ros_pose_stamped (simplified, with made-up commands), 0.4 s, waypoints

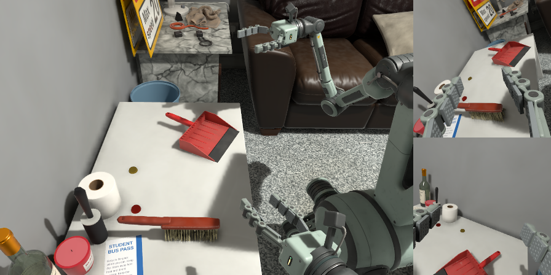R 457 -452 380, 98 17 -9, 17 -99 -3, 116. L 567 90 278, 26 -94 -21, -94 -20 -26, 63. Camera 744 424 782, -14 -74 -66, -98 18 0
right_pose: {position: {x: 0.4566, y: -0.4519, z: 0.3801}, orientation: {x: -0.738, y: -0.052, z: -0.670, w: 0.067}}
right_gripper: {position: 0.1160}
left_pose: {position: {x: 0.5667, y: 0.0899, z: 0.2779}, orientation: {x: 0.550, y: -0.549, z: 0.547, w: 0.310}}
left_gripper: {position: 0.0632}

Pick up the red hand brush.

left_pose: {position: {x: 0.6006, y: 0.0279, z: 0.2516}, orientation: {x: 0.492, y: -0.654, z: 0.559, w: 0.131}}
left_gripper: {position: 0.0563}
